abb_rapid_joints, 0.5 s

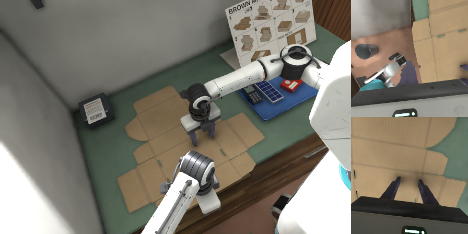R joints 94 4 -95 71 -85 87 -97, 496 24 15, 0 0 -100, -28 -96 0, 62. L joints 105 57 -92 133 105 -93 145, 311 206 77, -3 1 -100, 93 -36 -3, 0. Torso joints 295. Base. Camera 146 326 833, 50 -30 -81, -67 -72 -15
T_ROB_R: MoveAbsJ [93.8,4.0,-95.1,71.0,-84.9,86.7,-97.2], vmax, fine, tool0;
T_ROB_R: g_MoveTo 61.9;
T_ROB_L: MoveAbsJ [105.3,56.9,-91.7,132.9,105.2,-93.3,144.8], vmax, fine, tool0;
T_ROB_L: g_MoveTo 0.0;
Set_torso [294.7];
Set_base [0.0,0.0,0.0];

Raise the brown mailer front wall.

T_ROB_R: MoveAbsJ [92.9,4.0,-95.6,70.8,-85.3,85.8,-97.4], vmax, fine, tool0;
T_ROB_R: g_MoveTo 62.1;
T_ROB_L: MoveAbsJ [100.9,54.3,-96.9,130.2,100.7,-89.9,149.1], vmax, fine, tool0;
Set_torso [292.8];
